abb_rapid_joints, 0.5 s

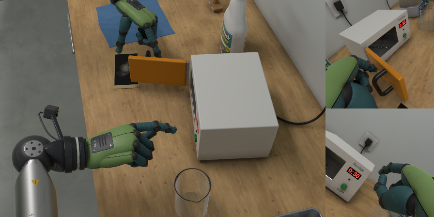R joints 38 30 -71 120 -30 -91 78, 539 -89 109, 63 -12 -77, 75 -14 64, 0, tips 33 78 95, 29 110 121, 5 40 64, -10 38 59, -22 38 54. L joints 54 40 -48 69 100 -67 -33, 628 208 87, -17 -33 -93, -66 74 -14, 72, tips 15 12 123, 15 -106 124, 6 -43 75, -10 -40 66, -21 -39 59. Camera 402 -499 777, 24 58 -78, 92 -39 -2
T_ROB_R: MoveAbsJ [38.4,29.6,-70.6,119.7,-30.1,-90.8,78.4], vmax, fine, tool0;
T_ROB_R: g_MoveTo 0.0;
T_ROB_R: Set_thumb [32.7,77.7,94.8];
T_ROB_R: Set_index [29.1,110.1,120.8];
T_ROB_R: Set_middle [5.5,40.0,63.7];
T_ROB_R: Set_ring [-10.0,37.9,59.1];
T_ROB_R: Set_little [-22.2,37.9,54.2];
T_ROB_L: MoveAbsJ [54.5,40.2,-48.0,68.6,100.1,-66.6,-32.9], vmax, fine, tool0;
T_ROB_L: g_MoveTo 71.7;
T_ROB_L: Set_thumb [15.0,12.2,123.0];
T_ROB_L: Set_index [15.2,-105.7,123.7];
T_ROB_L: Set_middle [6.2,-43.2,74.7];
T_ROB_L: Set_ring [-9.7,-39.9,65.8];
T_ROB_L: Set_little [-21.4,-39.1,59.2];

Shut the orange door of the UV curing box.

T_ROB_R: Set_thumb [33.1,77.7,95.2];
T_ROB_R: Set_index [29.3,110.8,120.6];
T_ROB_R: Set_middle [5.5,40.3,64.1];
T_ROB_R: Set_ring [-10.1,37.6,58.9];
T_ROB_R: Set_little [-22.1,37.9,54.1];
T_ROB_L: MoveAbsJ [45.7,46.4,-51.8,93.5,79.2,-41.8,-4.9], vmax, fine, tool0;
T_ROB_L: Set_thumb [15.4,12.1,123.0];
T_ROB_L: Set_index [15.5,-105.5,123.4];
T_ROB_L: Set_middle [6.2,-43.3,74.8];
T_ROB_L: Set_ring [-9.7,-39.9,65.9];
T_ROB_L: Set_little [-20.9,-39.6,58.8];
